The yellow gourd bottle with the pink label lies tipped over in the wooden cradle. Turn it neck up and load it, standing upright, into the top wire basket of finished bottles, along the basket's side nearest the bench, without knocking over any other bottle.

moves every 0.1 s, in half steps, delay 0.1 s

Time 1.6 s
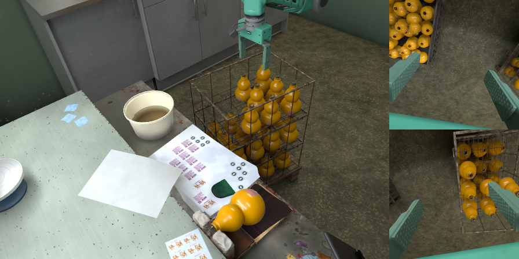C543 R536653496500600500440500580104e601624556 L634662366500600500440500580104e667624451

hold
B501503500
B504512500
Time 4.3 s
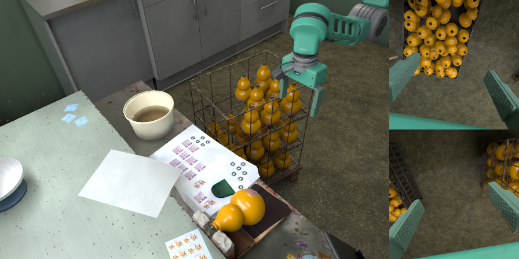C543 R560653432500600500441500581104e625624493 L657662302500600500441500580104e691624387

R464512449495498505500
R453516433495498507500
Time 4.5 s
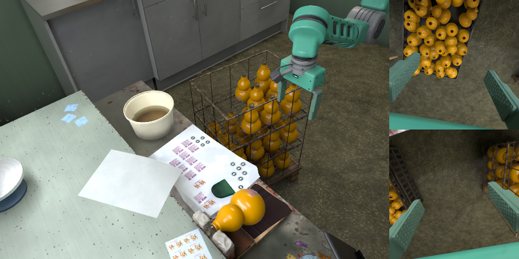C543 R557654428498600499441500581104e623625491 L657662302500600500441500580104e691624387

R443518419492498509500
R437518411492498509500
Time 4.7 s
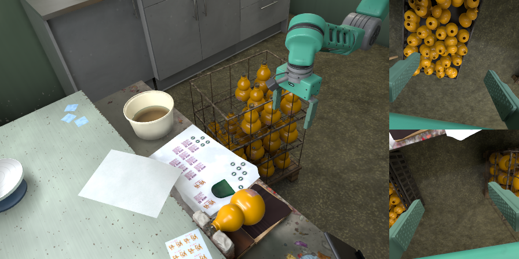C543 R552656421496600497440500580104e618628486 L657662302500600500441500580104e691624387

R435520407492498511500e449508442
R435518407492498511500
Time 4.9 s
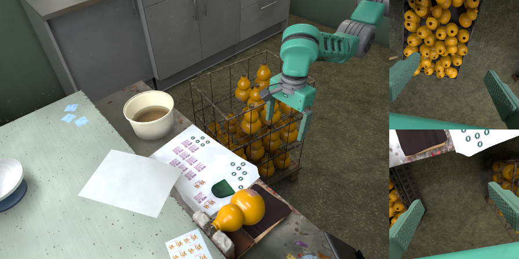C543 R545658411493600495439500579104e612630480 L657662302500600500441500580104e691624387

R435520407490498510500
R435520407490498510500
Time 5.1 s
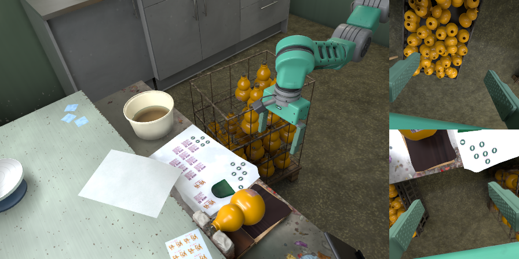C543 R539660402490599492439500579104e607630473 L657662302500600500441500580104e691624387

R433522407490498512500
R437520410490498512500
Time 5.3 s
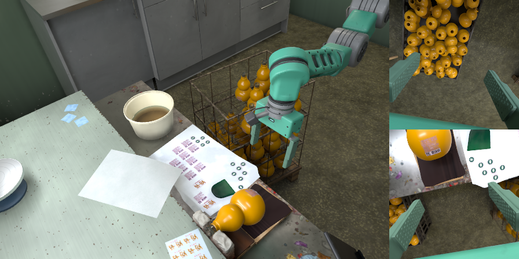C543 R532663392486598489438500579104e602629467 L657662302500600500441500581104e691624387

R444516417492498511500
R450514428492498509500
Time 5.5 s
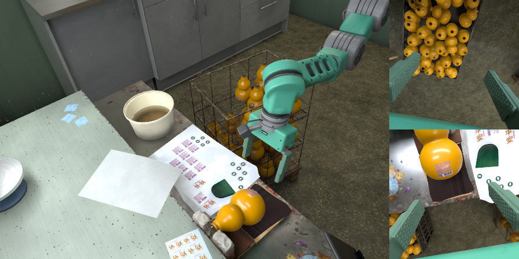C543 R525665383483597486438500578104e597628462 L657662302500600500441500580104e691624387

R463510447493498507500
R475508467
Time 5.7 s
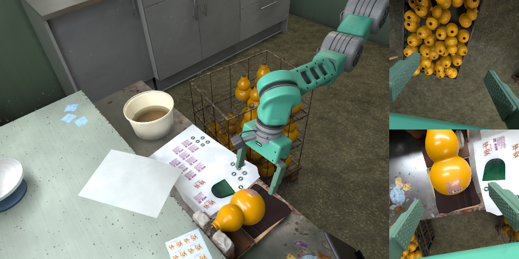C543 R520666375480597484437500578104e594626456 L657662302500600500441500580104e691624387

R489506484
hold
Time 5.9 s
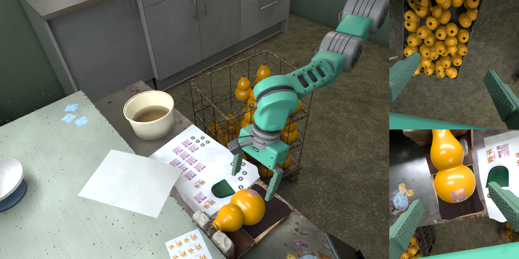C543 R518667372479596483437500577104e592625454 L657662302500600500441500581104e691624387

hold
R500500502500500502500
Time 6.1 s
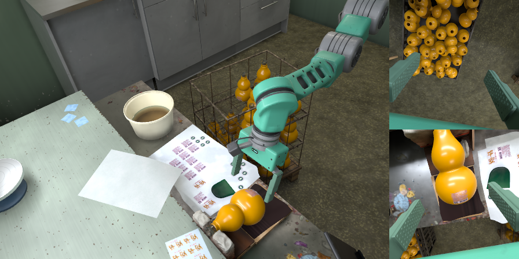C543 R518667372479596483437500577104e592625454 L657662302500600500441500581104e691624387

hold
hold
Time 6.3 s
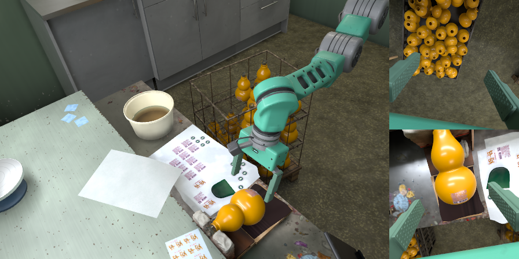C543 R518667372479596483437500577104e592625454 L657662302500600500441500580104e691624387

R491506492500500500490
R478514484
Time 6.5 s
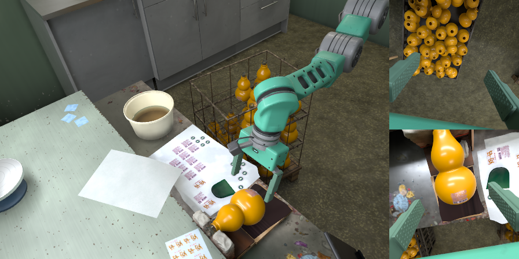C543 R518667372478596483437500577104e592625454 L657662302500600500441500580104e691624387

R464522473
R455530466
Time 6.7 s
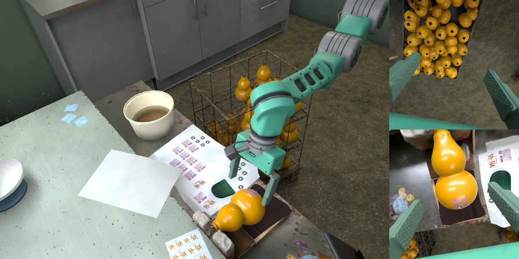C543 R515669370479596483437500577104e590624452 L657662302500600500441500580104e691624387

R452542461
R456552462
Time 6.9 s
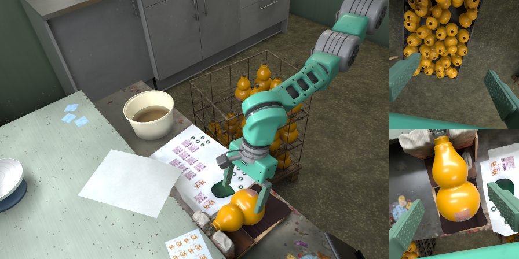C543 R510672366479596483437500578098e587621449 L657662302500600500441500580104e691624387

R464556471
R475552479
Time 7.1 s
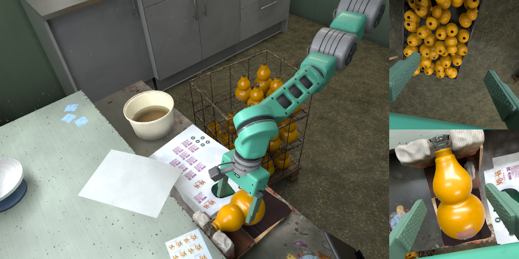C543 R506678362479596483437500578094e583617445 L657662302500600500441500580104e691624387

R486542489
R493530493
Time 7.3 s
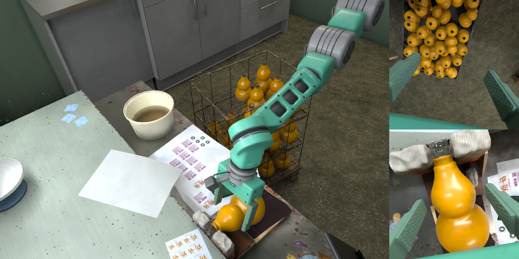C543 R504683361479596483437500577094e580613442 L657662302500600500441500580104e691624387

R498516498
hold
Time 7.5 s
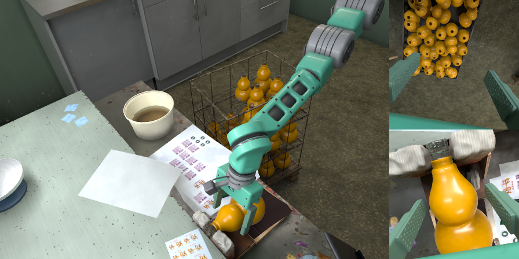C543 R503686360479596483437500577094e579612441 L657662302500600500441500580104e691624387

hold
R500500500500500500460
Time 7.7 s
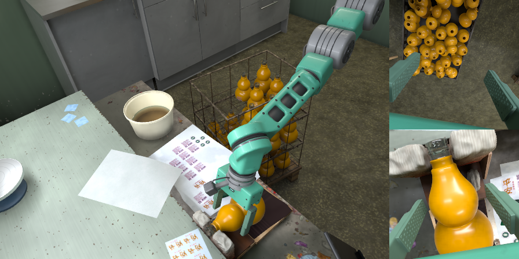C543 R503686360479596483437500577094e579612441 L657662302500600500441500580104e691624387

R500500500500500500460
R500500500500500500460
hold
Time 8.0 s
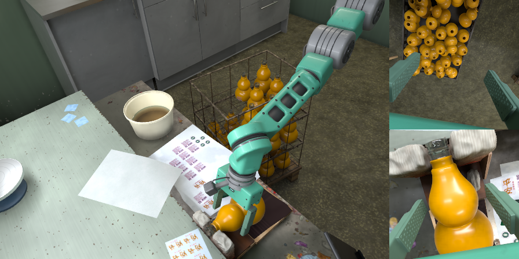C543 R503686360479596483437500577094e579612441 L657662302500600500441500580104e691624387

hold
R500500500500500500460
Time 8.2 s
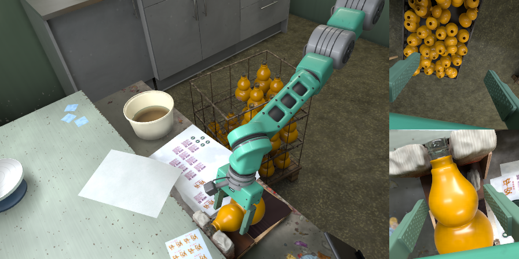C543 R503686360479596483437500577084e579612441 L657662302500600500441500580104e691624387

R500500500500500500460
R500500500500500500460
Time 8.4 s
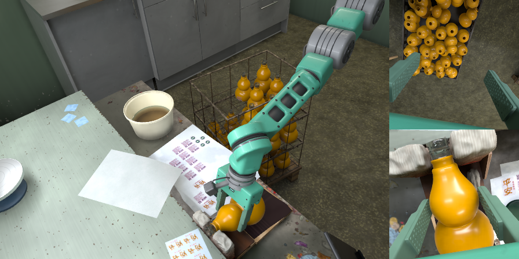C543 R503686360479596483437500577072e579612441 L657662302500600500441500580104e691624387

R500500500500500500490
R500500500500500500490
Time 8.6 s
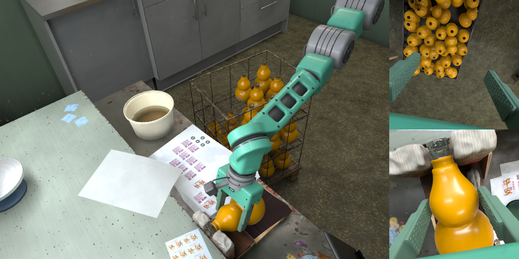C543 R503686360479596483437500577071e579612441 L657662302500600500441500580104e691624387

R500500500500500500490
hold
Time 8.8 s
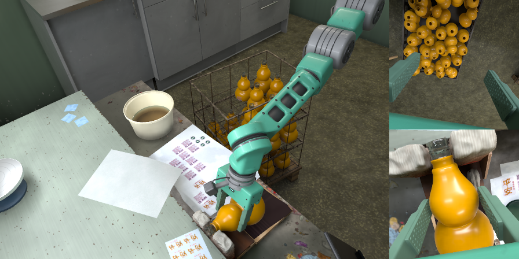C543 R503686360479596483437500577071e579612441 L657662302500600500441500580104e691624387

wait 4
R500500500500500500508
hold
hold
hold
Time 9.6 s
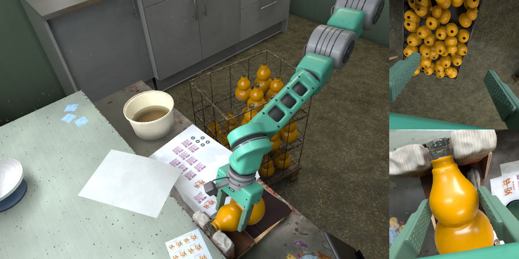C543 R503686360479596483437500577071e579612441 L657662302500600500441500580104e691624387

hold
hold
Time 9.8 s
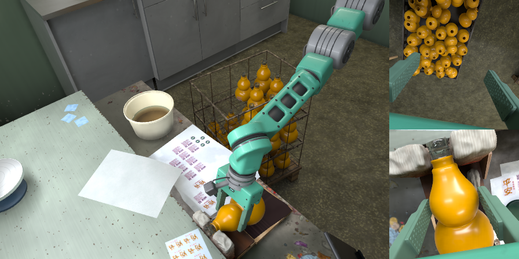C543 R503686360479596483437500577072e579612441 L657662302500600500441500580104e691624387

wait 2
R507492505503500496500
R514482513506500491500
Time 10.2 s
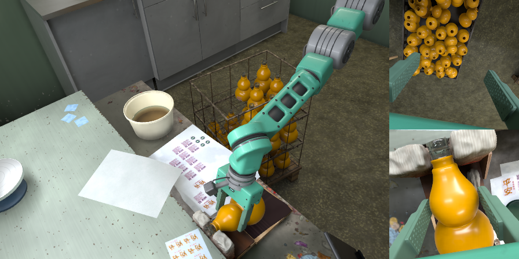C543 R503686360479596483437500577072e579612441 L657662302500600500441500580104e691624387

R520474516508500489500
R521472518510500488500
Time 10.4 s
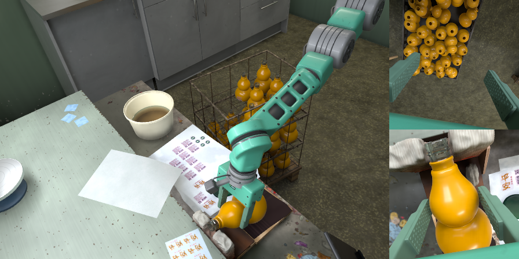C543 R505684362483597485437500577072e579612441 L657662302500600500441500580104e691624387

R522474516510500488500
R520476516510500490500
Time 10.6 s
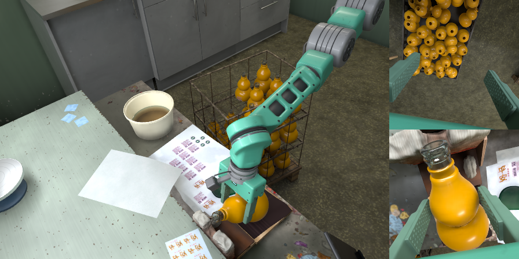C543 R508682364487599489437500577072e579611441 L657662302500600500441500580104e691624387

R520480516510500490500
R520484516508500487500e493478495
